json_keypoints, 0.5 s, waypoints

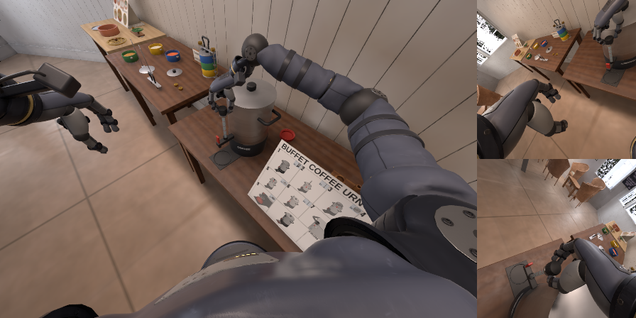R 605 -97 1043, -1 -1 -100, 50 87 -1, 32, tips 15 23 124, 24 70 125, 6 70 125, -9 40 63, -22 40 57. L 430 200 1162, 0 0 -100, -99 11 0, 47, tips 15 -16 125, 24 -78 126, 6 -78 126, -10 -40 66, -21 -39 59. Base. Camera 118 -20 1428, 54 -15 -83, -27 -96 0
{"right": {"points": [605.7, -96.2, 1163.2, 592.3, -119.8, 1043.5, 617.8, -75.0, 1042.9], "thumb": [14.6, 23.2, 124.3], "index": [23.9, 69.9, 124.9], "middle": [5.9, 69.6, 125.1], "ring": [-9.5, 40.1, 63.1], "little": [-21.7, 39.5, 57.1]}, "left": {"points": [429.9, 200.0, 1282.5, 396.8, 203.2, 1162.4, 463.3, 196.2, 1162.6], "thumb": [14.9, -15.9, 124.6], "index": [24.1, -77.6, 125.9], "middle": [6.3, -77.8, 125.7], "ring": [-10.0, -39.8, 66.2], "little": [-21.3, -38.6, 59.1]}, "base": [0.0, 0.0, 0.000]}

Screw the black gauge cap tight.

{"right": {"points": [605.8, -96.3, 1163.3, 602.3, -111.3, 1043.3, 609.0, -81.5, 1043.2], "thumb": [15.6, 33.2, 122.6], "index": [23.4, 65.0, 125.0], "middle": [5.9, 64.2, 125.1], "ring": [-9.7, 40.5, 64.9], "little": [-20.8, 39.1, 58.6]}, "left": {"points": [430.1, 200.1, 1282.3, 397.0, 203.3, 1162.3, 463.4, 196.3, 1162.4], "thumb": [15.0, -15.6, 124.6], "index": [23.7, -78.1, 125.9], "middle": [6.3, -78.3, 125.7], "ring": [-10.0, -39.8, 66.4], "little": [-21.1, -38.6, 59.1]}}
